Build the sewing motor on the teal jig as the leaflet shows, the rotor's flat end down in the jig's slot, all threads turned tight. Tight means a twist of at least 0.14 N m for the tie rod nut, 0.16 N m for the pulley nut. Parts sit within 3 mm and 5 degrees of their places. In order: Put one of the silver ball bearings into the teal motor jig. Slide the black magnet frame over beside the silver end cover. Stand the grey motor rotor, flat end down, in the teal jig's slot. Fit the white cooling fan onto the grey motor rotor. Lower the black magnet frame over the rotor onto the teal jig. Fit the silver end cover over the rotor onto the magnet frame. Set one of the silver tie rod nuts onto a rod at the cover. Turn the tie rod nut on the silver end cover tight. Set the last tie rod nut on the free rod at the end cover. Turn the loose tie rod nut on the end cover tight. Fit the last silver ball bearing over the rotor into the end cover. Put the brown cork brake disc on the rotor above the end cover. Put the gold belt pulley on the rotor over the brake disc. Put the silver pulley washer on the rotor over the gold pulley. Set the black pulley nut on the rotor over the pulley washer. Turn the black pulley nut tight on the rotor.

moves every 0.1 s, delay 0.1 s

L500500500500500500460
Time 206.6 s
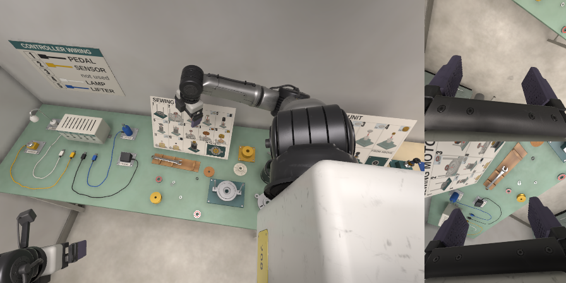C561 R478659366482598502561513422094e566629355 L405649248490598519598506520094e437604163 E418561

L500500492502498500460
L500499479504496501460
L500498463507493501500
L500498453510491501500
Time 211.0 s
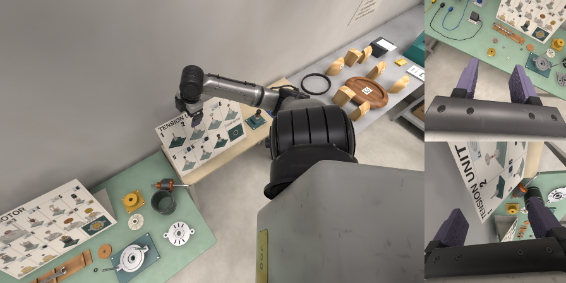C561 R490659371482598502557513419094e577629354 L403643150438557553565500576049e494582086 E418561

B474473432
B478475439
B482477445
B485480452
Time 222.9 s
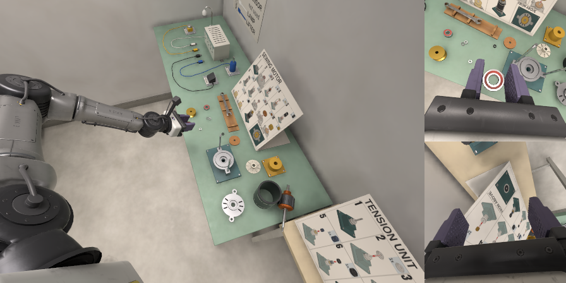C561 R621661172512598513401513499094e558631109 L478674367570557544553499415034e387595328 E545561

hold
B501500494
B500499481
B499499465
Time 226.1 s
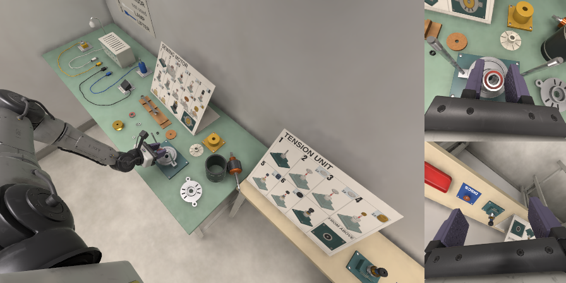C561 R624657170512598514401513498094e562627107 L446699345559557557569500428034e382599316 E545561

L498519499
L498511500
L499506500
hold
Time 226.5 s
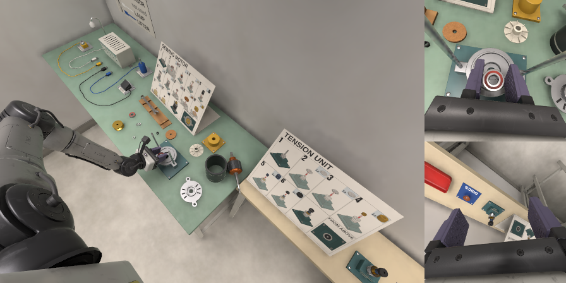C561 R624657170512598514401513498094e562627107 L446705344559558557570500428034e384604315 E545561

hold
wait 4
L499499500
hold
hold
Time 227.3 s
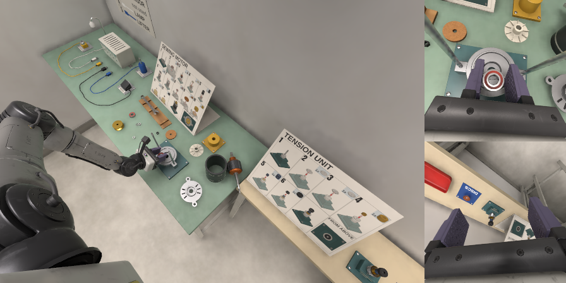C561 R624657170512598514401513498094e562627107 L445705344559558557570500428034e383604315 E545561

hold
L506503505e506503503
L510506510
L511507511
L506508506
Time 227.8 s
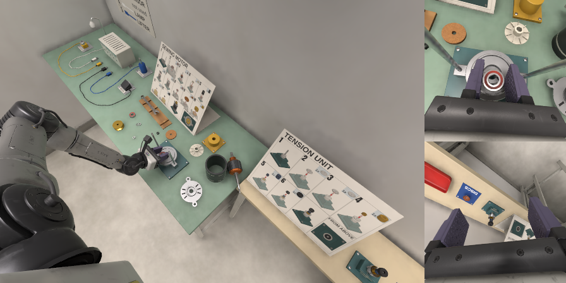C561 R624657170512598514401513498094e562627107 L448706347559558557570500428034e386606316 E545561

L503507503
L501506501
L500505500
L499505500500499500500
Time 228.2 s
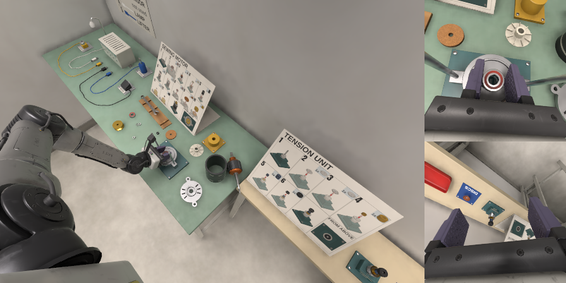C561 R624657170512598514401513498094e562627107 L449709348559558557570500428034e388609315 E545561

L500505500
L501506500
hold
L499503499
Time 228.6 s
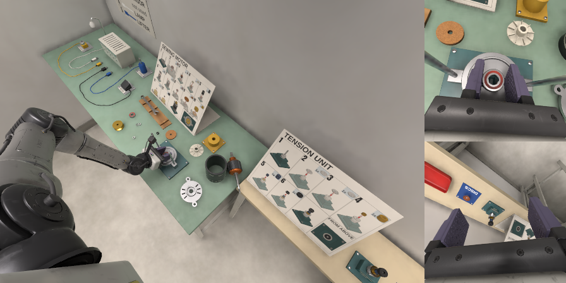C561 R624657170512598514401513498094e562627107 L449711349558557557570500429034e388611315 E545561

hold
hold
L499503499500500501510
L499503499500500501509
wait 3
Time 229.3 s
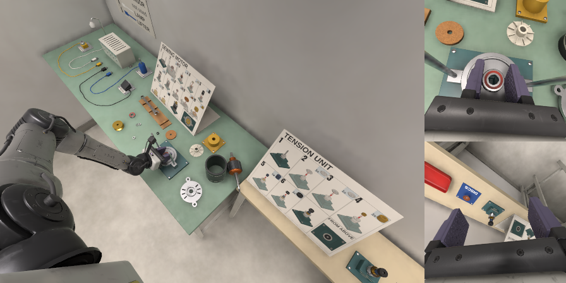C561 R624657170512598514401513498094e562628107 L449711349558557558570500429038e388611315 E545561

L501503497499501500500
L502500497
L501495497
L501493498
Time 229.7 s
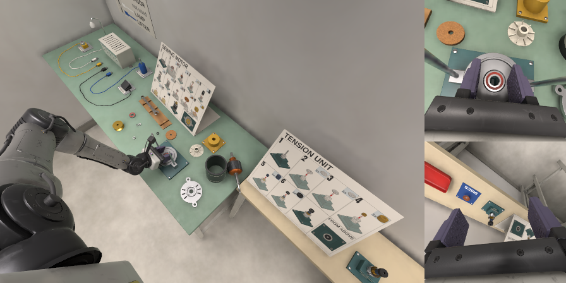C561 R624657170512598514401513498094e562628107 L449711348559557557570499428043e388610315 E545561

hold
hold
L500500500
L499500500500500500478
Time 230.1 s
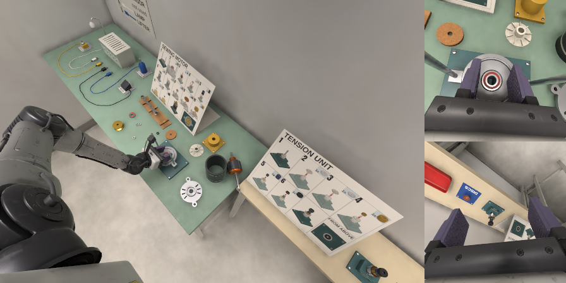C561 R624657170512598514401513498094e562627107 L450709348559558557570499428043e387609315 E545561

hold
L500500500
hold
hold
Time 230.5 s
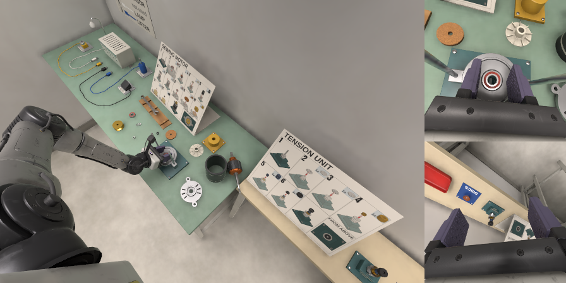C561 R624657170512598514401513498094e562627107 L449709348559558557570500428032e387609315 E545561

hold
hold
hold
L500501500
L500504500
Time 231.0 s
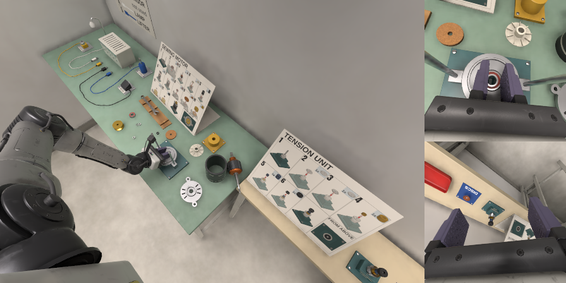C561 R624657170512598514401513498094e562627107 L449710348559558557570500428021e387609315 E545561

L500505500
L500505500
L500504500
hold
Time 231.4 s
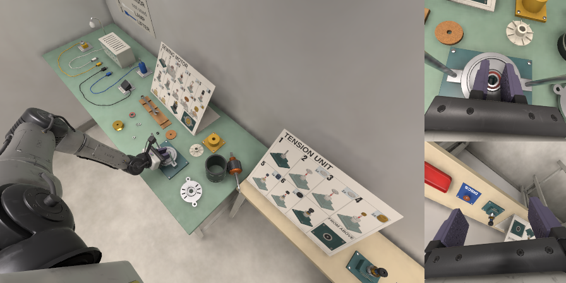C561 R624657170512598514401513498094e562627107 L449711349559557557570500428021e388611315 E545561

hold
L499496498500500501529
L499487499
L500474501
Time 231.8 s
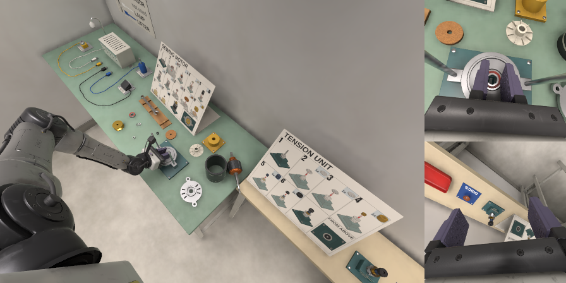C561 R624657170512598514401513498094e562627107 L449709348558558557570500428021e387608315 E545561

L500468501
L500479500
L500493500
hold
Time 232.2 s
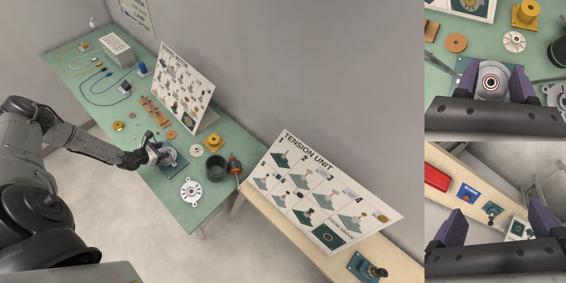C561 R624657170512598514401513498094e562627107 L449700348558558557570500428050e384601317 E545561

hold
L500500500
hold
hold
hold
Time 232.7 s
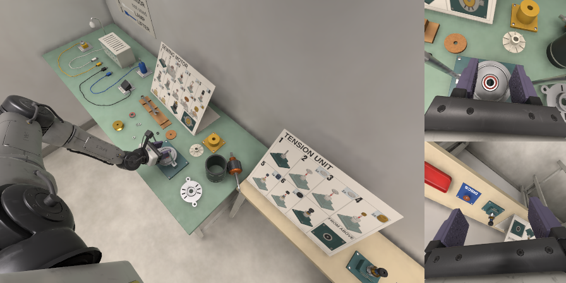C561 R624657170512598514401513498094e562627107 L449700348558558557570500428050e384601317 E545561

L500490500500500500530
L500478500
L499467501
L500461501
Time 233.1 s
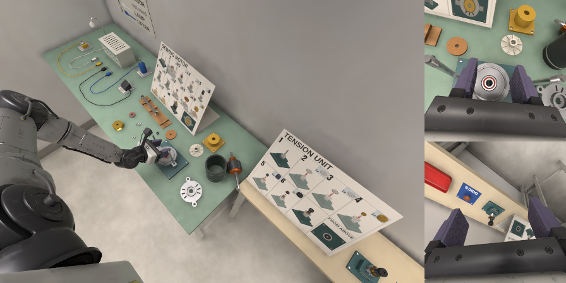C561 R624657170512598514401513498094e562627107 L449692348558558557570500428061e381594318 E545561

L500459501
L500460501
L500466500
L501475500
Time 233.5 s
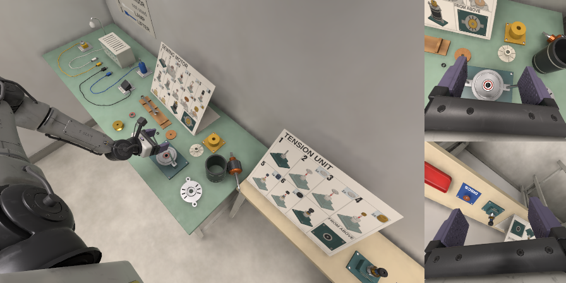C561 R624657170512598514401513498094e562627107 L449675348558558557570500429080e378580319 E545561

L501487500
L500496500
hold
hold
hold
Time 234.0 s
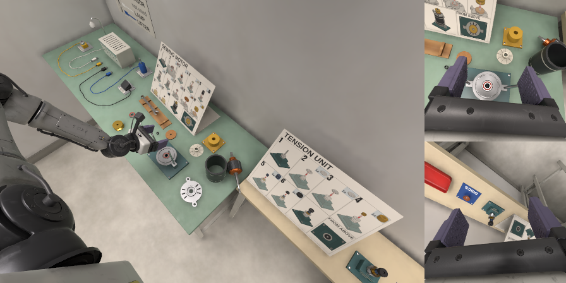C561 R624657170512598514401513498094e562627107 L449671348558558557570500428080e377577319 E545561

hold
B500498496
B500492483
B500485465
B500478449
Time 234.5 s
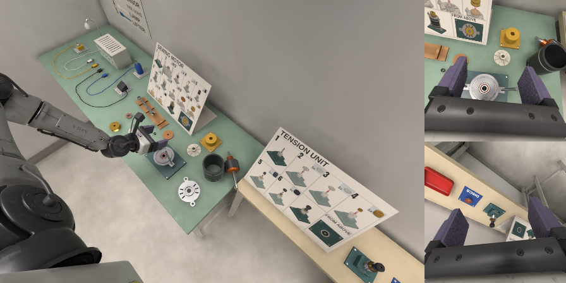C560 R619662167513598513401513502094e554632106 L453676353561558554566500425080e379582326 E545561

B501474440
B502473438
B503475443
B503480454
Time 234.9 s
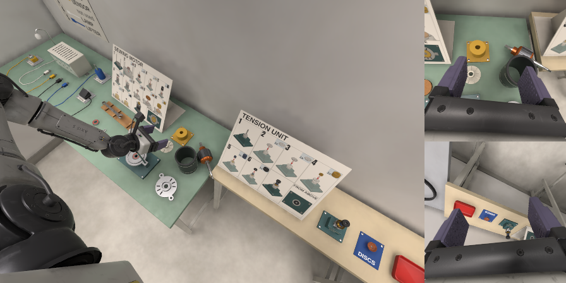C561 R621660160513598513401513503094e556630100 L456675347561558554566500425080e383580321 E545561

B503487470
hold
hold
hold
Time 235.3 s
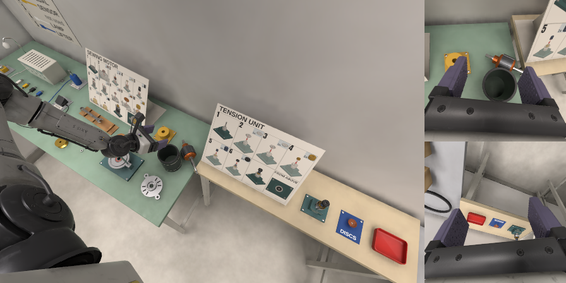C561 R619659175512598514401513498094e557630111 L444674352558558557570500429080e371579322 E545561

hold
hold
hold
L501501502
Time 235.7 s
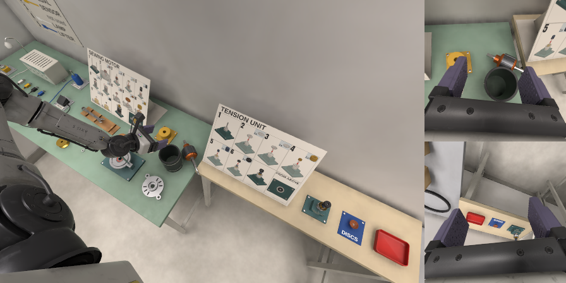C561 R619659174512598514401513498094e557630111 L444674352558558557570500428080e372579322 E545561

L506506510500501500500
L512512518499503501500
L516516521497510504500
L517518519494518508500
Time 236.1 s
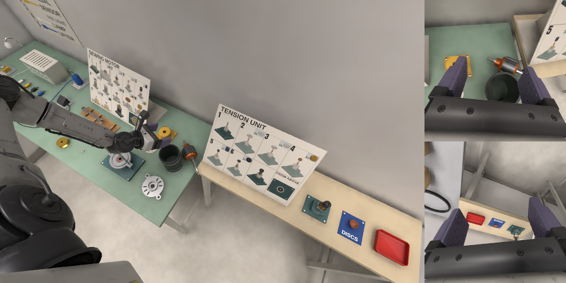C561 R619659174512598514401513498094e557630111 L449678358561560552565500424080e374584323 E545561

L513515512494523510500
L509511503494526511500
L506509498494527513500
L505509497496527514500
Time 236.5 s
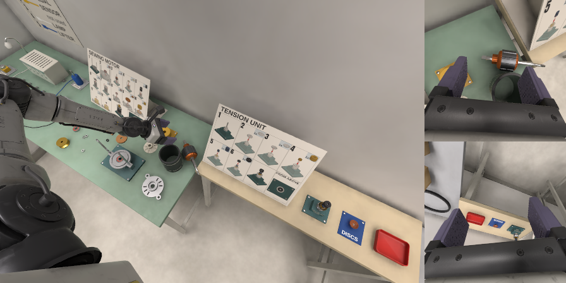C561 R619659174512598514401513498094e557630111 L453684361563574522532500405080e377588325 E545561

L505509496497528514500
L505509494498529515500
L505509493500529515500
L504509493502530515500
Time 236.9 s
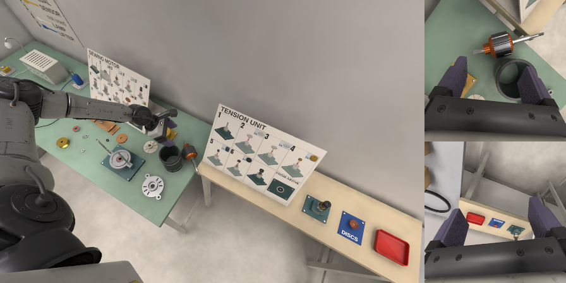C561 R619659174512598514401513498094e557630111 L456688359549587495490501401080e382593327 E545561

L504509491504531515500
L504509491505531515500
L504510490507531515500
L504509489509532514500
